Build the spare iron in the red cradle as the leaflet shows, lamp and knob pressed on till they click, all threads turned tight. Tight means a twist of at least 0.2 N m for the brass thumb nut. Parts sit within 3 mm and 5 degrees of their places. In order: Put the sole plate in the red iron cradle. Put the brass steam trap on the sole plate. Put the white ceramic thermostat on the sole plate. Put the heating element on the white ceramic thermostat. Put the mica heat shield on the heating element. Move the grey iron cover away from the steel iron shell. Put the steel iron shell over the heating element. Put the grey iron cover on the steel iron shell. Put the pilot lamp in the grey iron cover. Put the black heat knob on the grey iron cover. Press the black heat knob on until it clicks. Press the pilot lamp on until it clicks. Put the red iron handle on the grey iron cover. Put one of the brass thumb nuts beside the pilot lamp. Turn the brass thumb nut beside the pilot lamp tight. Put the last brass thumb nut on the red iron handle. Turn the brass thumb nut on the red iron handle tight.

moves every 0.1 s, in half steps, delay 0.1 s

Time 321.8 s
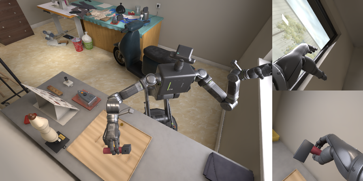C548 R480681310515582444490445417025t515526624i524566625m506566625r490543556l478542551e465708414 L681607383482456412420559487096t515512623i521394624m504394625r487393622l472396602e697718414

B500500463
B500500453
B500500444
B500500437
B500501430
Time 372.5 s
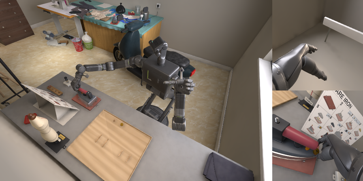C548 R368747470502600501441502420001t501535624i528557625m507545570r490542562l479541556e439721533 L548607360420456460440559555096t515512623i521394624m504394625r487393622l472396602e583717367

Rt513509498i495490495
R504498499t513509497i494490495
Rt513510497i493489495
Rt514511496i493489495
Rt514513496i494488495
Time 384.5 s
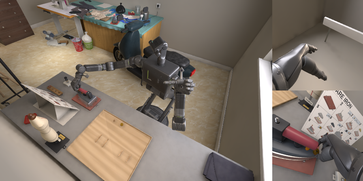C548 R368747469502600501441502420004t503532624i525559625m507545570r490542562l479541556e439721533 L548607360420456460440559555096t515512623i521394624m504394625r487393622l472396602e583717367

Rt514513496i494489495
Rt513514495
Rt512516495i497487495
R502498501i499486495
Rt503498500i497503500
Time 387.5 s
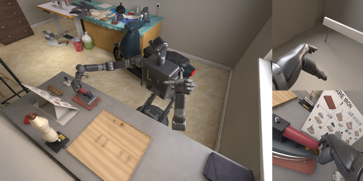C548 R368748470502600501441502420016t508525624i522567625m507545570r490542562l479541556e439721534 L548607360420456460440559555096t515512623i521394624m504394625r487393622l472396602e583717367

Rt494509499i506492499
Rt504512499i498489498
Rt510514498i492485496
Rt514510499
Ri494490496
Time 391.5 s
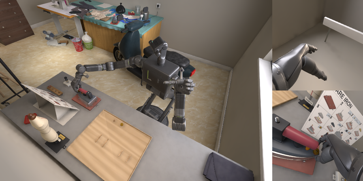C548 R368748470502600501441502420012t502527625i527565625m507545570r490542562l479541556e439721534 L548607360420456460440559555096t515512623i521394624m504394625r487393622l472396602e583717367

Rt506512498i497488497
Rt511515498i492485496
Rt513509499i493489496
hold
Rt513509498
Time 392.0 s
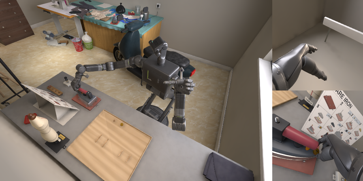C548 R368747470502600501441502420002t502534624i527558625m507545570r490542562l479541556e439721534 L548607360420456460440559555096t515512623i521394624m504394625r487393622l472396602e583717367

Rt513510497i495490495
Rt513511497i494490495
Rt514512496i494489495
Ri494488495
Rt513514495
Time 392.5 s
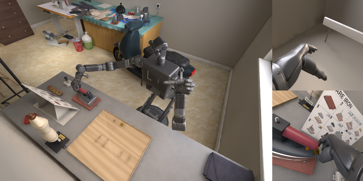C548 R368748469502600501441502420008t507530624i522561625m507545570r490542562l479541556e439721533 L548607360420456460440559555096t515512623i521394624m504394625r487393622l472396602e583717367

Ri497486495
Rt505500500i497502500
Rt503497500i498504500
Rt501496500i499505500
Rt497497500i502503500
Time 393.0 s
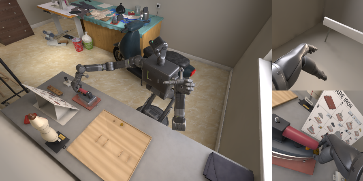C548 R368748470502600501441502420013t514527624i516566625m507545570r490542562l479541556e439721534 L548607360420456460440559555096t515512623i521394624m504394625r487393622l472396602e583717367

Rt491500500i508501500
Rt486504500i513496500
Rt486507500i513493500
Rt493508499i508492499
Rt502511499i499490498
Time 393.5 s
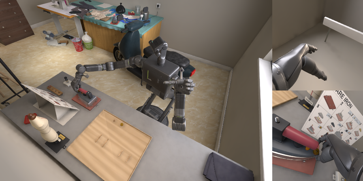C548 R368748470502600501441502420010t499529624i529563625m507545570r490542562l479541556e439721534 L548607360420456460440559555096t515512623i521394624m504394625r487393622l472396602e583717367

Rt510514498i494486496
Rt511514498i492486496
Rt512509499i494490497
Rt512509499
Rt514509498i495490496
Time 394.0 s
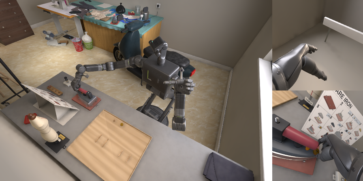C548 R368747469502600501441502420002t502534624i527558625m507545570r490542562l479541556e439721533 L548607360420456460440559555096t515512623i521394624m504394625r487393622l472396602e583717367

Rt514510497i495490495
Rt514511496i494490495
Rt514513496i494489495
Rt513514495i494488495
Rt512515495
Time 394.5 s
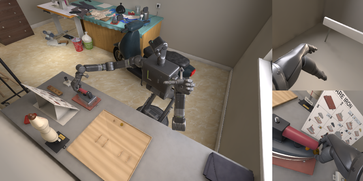C548 R368748469502600501441502420008t508530624i521562625m507545570r490542562l479541556e439721533 L548607360420456460440559555096t515512623i521394624m504394625r487393622l472396602e583718367

Ri498486495
Rt503498500i498503500
Rt501496500i499505500
Rt499496500i501505500
Rt494498500i506502500
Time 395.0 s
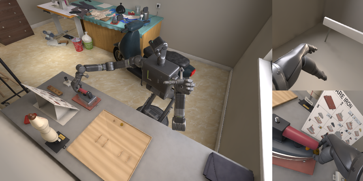C548 R368748469502600501441502420014t515526624i515566625m507545570r490542562l479541556e439721534 L548607360420456460440559555096t515512623i521394624m504394625r487393622l472396602e583717367

Rt488502500i511498500
Rt485506500i514494500
Rt489508500i510492500
Rt498510499i503491499
Rt507513499i495487497
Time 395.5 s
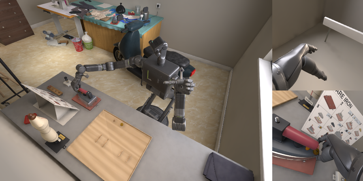C548 R368748470502600501441502420007t499530624i531561625m507545570r490542562l479541556e439721534 L548607360420456460440559555096t515512623i521394624m504394625r487393622l472396602e583717367

Rt512515498i492485495
Rt513509499i494489496
Ri494490496
Rt513509498
Rt513510497i494490495
Rt514511496i494489495
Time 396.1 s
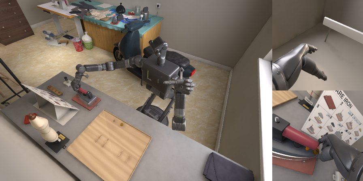C548 R368748469502600501441502420003t503533624i527558625m507545570r490542562l479541556e439721533 L548607360420456460440559555096t515512623i521394624m504394625r487393622l472396602e583717367

Rt514512496i494489495
Ri494488495
Rt512515495i495487495
Rt511516495
Rt504499500i496502500
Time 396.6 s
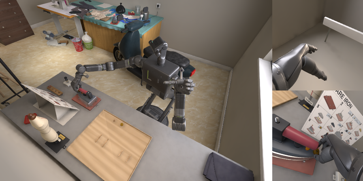C548 R368748469502600501441502420010t510529624i519562625m507545570r490542562l479541556e439721533 L548607360420456460440559555096t515512623i521394624m504394625r487393622l472396602e583717367

Rt502496500i498505500
Ri499505500
Rt496497500i504503500
R502498499t490501500i510500500
Rt486505500i514495500
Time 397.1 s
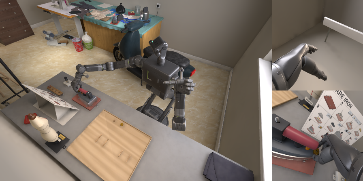C548 R368748470502600501441502420016t514525624i516568625m507545570r490542562l479541556e439721534 L548607360420456460440559555096t515512623i521394624m504394625r487393622l472396602e583717367

Rt487508499i513493499
Rt494509499i506492499
Rt504512499i498489498
Rt510514498i492485496
Rt514510500
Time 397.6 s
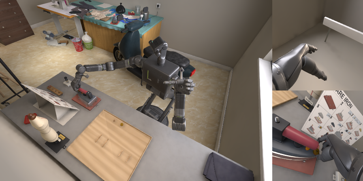C548 R368748469502600501441502420003t500534624i530558624m507545570r490542562l479541556e439721533 L548607360420456460440559555096t515512623i521394624m504394625r487393622l472396602e583717367

Rt513509499
Ri494490496
Rt513510497
Rt513511497i493490495
Rt514512496i494490495
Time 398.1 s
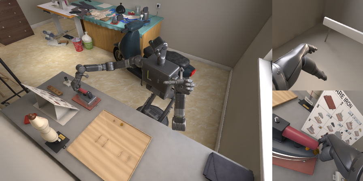C548 R368748469502600501441502420004t503533624i526558625m507545570r490542562l479541556e439721533 L548607360420456460440559555096t515512623i521394624m504394625r487393622l472396602e583718367

Rt514513496i494489495
Rt514514495
Rt512516495i497487495
Rt505500499i496502500
Rt503498500i497504500
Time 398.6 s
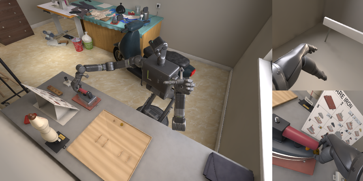C548 R368748469502600501441502420010t512528624i518562625m507545570r490542562l479541556e439721533 L548607360420456460440559555096t515512623i521394624m504394625r487393622l472396602e583717367

Rt501496500i498505500
Rt499497500i502504500
Rt493499500i507501500
Rt487503500i512497500
Rt485507500i513493500
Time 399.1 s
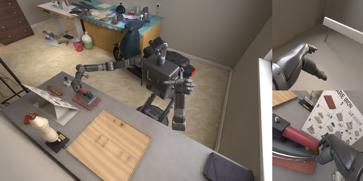C548 R368748469502600501441502420016t512525624i518568625m507545570r490542562l479541556e439721533 L548607360420456460440559555096t515512623i521394624m504394625r487393622l472396602e583717367

Rt490508500i509492500
Rt500511499i501490498
Rt509514498i495487496
Rt512515497i492485495
Rt513509499i494490497
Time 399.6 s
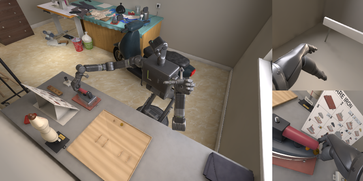C548 R368748469502600501441502420001t500535624i529557624m507545570r490542562l479541556e439721533 L548607360420456460440559555096t515512623i521394624m504394625r487393622l472396602e583717367

hold
Rt513509498i494490496
Rt514510497i494490495
Rt514511496i494490495
Rt514513496i494489495
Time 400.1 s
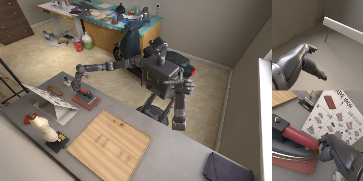C548 R368748469502600501441502420004t503532624i525559625m507545570r490542562l479541556e439721533 L548607360420456460440559555096t515512623i521394624m504394625r487393622l472396602e583717367

Rt514514495i495488495
Ri496487495
Ri498487495
Rt503499500i497503500
Rt502496500i499505500
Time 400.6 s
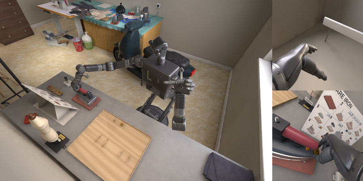C548 R368748469502600501441502420010t513528624i516562625m507545570r490542562l479541556e439721533 L548607360420456460440559555096t515512623i521394624m504394625r487393622l472396602e583717367

Rt500496500i501505500
Rt495498500i505503500
Rt489502500i510499500
Rt485506500i513495500
Rt487507500i512493500
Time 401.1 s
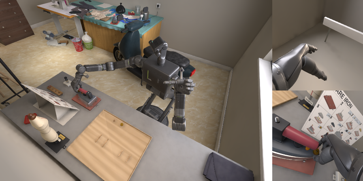C548 R368748469502600501441502420016t510525624i520568625m507545570r490542562l479541556e439721533 L548607360420456460440559555096t515512623i521394624m504394625r487393622l472396602e583717367

Rt496509499i505491499
Rt506512499i497488498
Rt512515498i492485496
Rt513510499
Rt513509499i494490496
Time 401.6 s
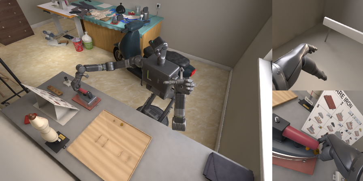C548 R368748470502600501441502420001t501534624i529557625m507545570r490542562l479541556e439721533 L548607360420456460440559555096t515512623i521394624m504394625r487393622l472396602e583717367

Rt513509498
Rt513510497i494490495
Rt513511497i493490495
Rt514512496
Ri494489495
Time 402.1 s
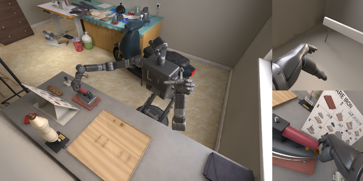C548 R368748469502600501441502420005t504531624i525559625m507545570r490542562l479541556e439721533 L548607360420456460440559555096t515512623i521394624m504394625r487393622l472396602e583718367

Rt513515495i496487495
Ri497487495
Rt505500499i497502500
Rt502497499i498504500
Rt501496500i499505500
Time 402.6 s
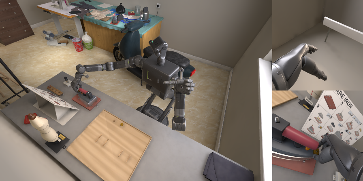C548 R368748469502600501441502420011t513528624i516563625m507545570r490542562l479541556e439721533 L548607360420456460440559555096t515512623i521394624m504394625r487393622l472396602e583717367

Rt497497500i502504500
Rt491500500i508501500
Rt486504500i513496500
Rt486508500i513493500
Rt493509500i508492500
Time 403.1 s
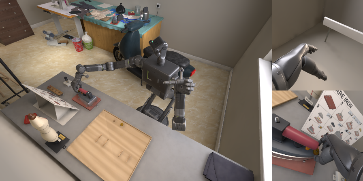C548 R368748469502600501441502420015t506525624i523567625m507545570r490542562l479541556e439721533 L548607360420456460440559555096t515512623i521394624m504394625r487393622l472396602e583717367

Rt502511499i499490498
Rt510514498i493486496
Rt512514498i492485495
Rt513509499i495490496
Ri495490496
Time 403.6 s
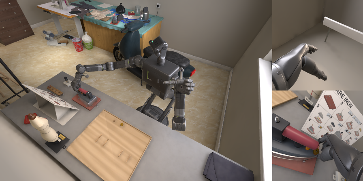C548 R368748470502600501441502420001t501535624i528557625m507545570r490542562l479541556e439721533 L548607360420456460440559555096t515512623i521394624m504394625r487393622l472396602e583717367

Rt513509498i494490496
Rt514510497i494490495
Rt514511496i494489495
Rt514513496i495489495
Rt513514495i495488495
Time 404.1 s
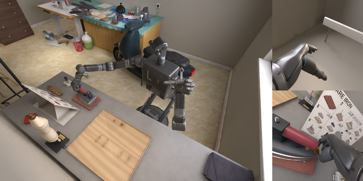C548 R368748469502600501441502420006t505531624i523560625m507545570r490542562l479541556e439721533 L548607360420456460440559555096t515512623i521394624m504394625r487393622l472396602e583718367

Rt512515495i496487495
hold
Rt503498500i497503500
Rt501496500i499506500
Rt499496500i501505500
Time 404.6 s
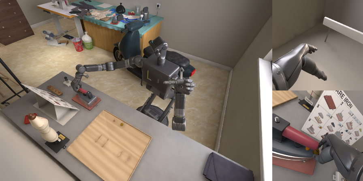C548 R368748469502600501441502420011t514528624i515563625m507545570r490542562l479541556e439721533 L548607360420456460440559555096t515512623i521394624m504394625r487393622l472396602e583717367

Rt494498500i506503500
Rt488502500i511498500
Rt486507500i514494500
Rt489509500i510492500
Rt498510499i503491499
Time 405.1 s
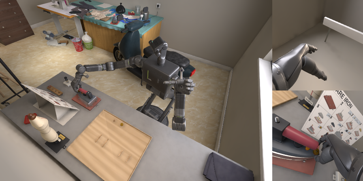C548 R368748469502600501441502420014t503526624i526566625m507545570r490542562l479541556e439721533 L548607360420456460440559555096t515512623i521394624m504394625r487393622l472396602e583717367

Rt507513499i495487497
Rt512514497i492485495
Rt513509499i494489496
Rt513509499
Rt513509498i495490496
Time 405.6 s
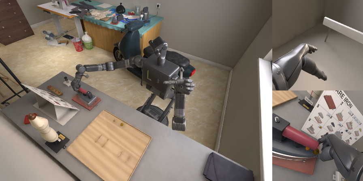C548 R368748469502600501441502420001t501535624i527557625m507545570r490542562l479541556e439721533 L548607360420456460440559555096t515512623i521394624m504394625r487393622l472396602e583717367

Rt513510497i494490495
Rt514511496i493490495
Rt514512496i493489495
Rt514513496
Rt513515495i496487495
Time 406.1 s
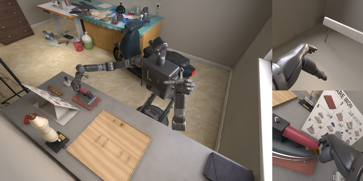C548 R368748469502600501441502420007t506530624i522561625m507545570r490542562l479541556e439721533 L548607360420456460440559555096t515512623i521394624m504394625r487393622l472396602e583717367

hold
Rt504500500i497502500
Rt502497500i499505500
Rt500496500i499506500
Rt496497500i503503500
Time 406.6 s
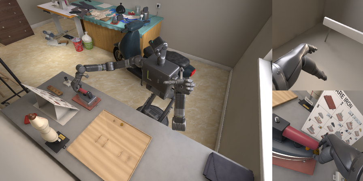C548 R368748469502600501441502420013t514527624i516565625m507545570r490542562l479541556e439721533 L548607360420456460440559555096t515512623i521394624m504394625r487393622l472396602e583717367

Rt490500500i509500500
Rt486505500i514495500
Rt487508500i513493500
Rt494509499i506491499
Rt504512499i498489498
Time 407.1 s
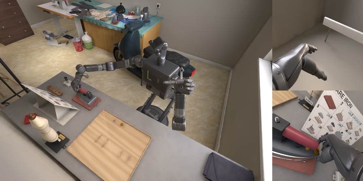C548 R368748469502600501441502420011t501528625i529564625m507545570r490542562l479541556e439721533 L548607360420456460440559555096t515512623i521394624m504394625r487393622l472396602e583717367

Rt511515498i493485496
Rt514510499i493489496
hold
Ri494490496
Rt513510498i494490496
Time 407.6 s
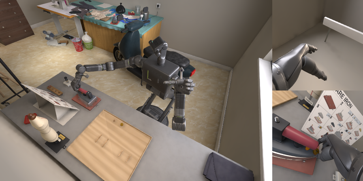C548 R368748470502600501441502420002t502534624i528557625m507545570r490542562l479541556e439721533 L548607360420456460440559555096t515512623i521394624m504394625r487393622l472396602e583717367

Rt513511496i493490495
Rt514512496
Rt514513495i495489495
Rt513515495i496488495
Rt512516495
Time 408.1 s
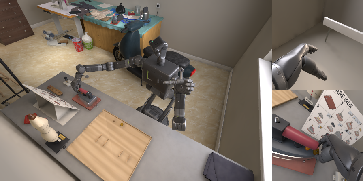C548 R368748469502600501441502420008t508529624i521561625m507545570r490542562l479541556e439721533 L548607360420456460440559555096t515512623i521394624m504394625r487393622l472396602e583718367

Rt505500500i496502500
Rt503498500i498503500
Rt501496499i499505500
Rt498497499i501504500
Rt493499500i507501500
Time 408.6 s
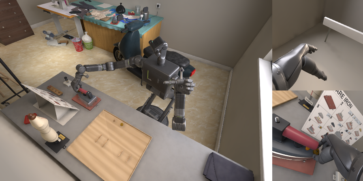C548 R368748469502600501441502420014t514526624i516566625m507545570r490542562l479541556e439721533 L548607360420456460440559555096t515512623i521394624m504394625r487393622l472396602e583717367

Rt487503500i512497500
Rt486507500i514493500
Rt491508500i509492500
Rt500510500i501490499
Rt508513499i494487497
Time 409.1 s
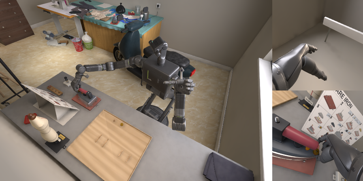C548 R368748469502600501441502420008t499530624i531562625m507545570r490542562l479541556e439721533 L548607360420456460440559555096t515512623i521394624m504394625r487393622l472396602e583717367

Rt512515498i492485495
Rt513509499i494490496
Ri494490496
Rt513509498
Rt513510497i494490495
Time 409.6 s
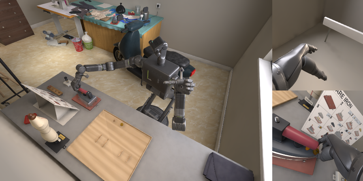C548 R368748470502600501441502420002t503534624i527557625m507545570r490542562l479541556e439721533 L548607360420456460440559555096t515512623i521394624m504394625r487393622l472396602e583717367

Rt514512496i494490495
R504498501i494489495
Rt513514495i494488495
Rt512515495
Rt511516495i497486495
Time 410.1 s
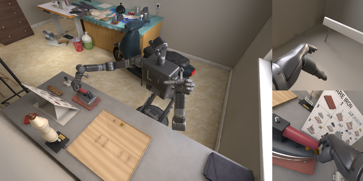C548 R368748469502600501441502420008t508530624i520562625m507545570r490542562l479541556e439721534 L548607360420456460440559555096t515512623i521394624m504394625r487393622l472396602e583717367

Rt505513496i499488496
Rt502504498i499497498
Rt501496500i500505500
Rt501496500i500505500
hold
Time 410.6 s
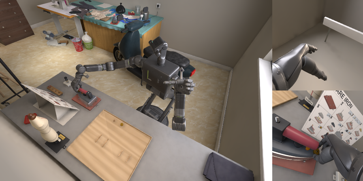C548 R368748469502600501441502420012t513528624i515565625m507545570r490542562l479541556e439722534 L548607360420456460440559555096t515512623i521394624m504394625r487393622l472396602e583717367

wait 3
Rm500500501r500500501
Rt501500500i500501500m500500502r500500502l500500502
hold
Rt501503500i500497500m499499503r500498503l500498503
Rt501504500
Rt500504500i500496500
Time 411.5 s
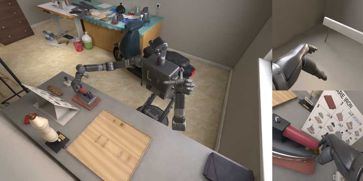C548 R368748470502600501441502420017t515525624i515569625m507544572r490542565l479540558e439721534 L548607360420456460440559555096t515512623i521394624m504394625r487393622l472396602e583717367

Rt500503500i500496500m500500501
Rt500498500i500496500
Rt500499500i499500500
Rt500505499i500495499r500500499l500500499
Rt501511498i502490497m500500497r500500497l501500497
Rt501512497i502489496
Rt501512497i502488496m500500497r500500497
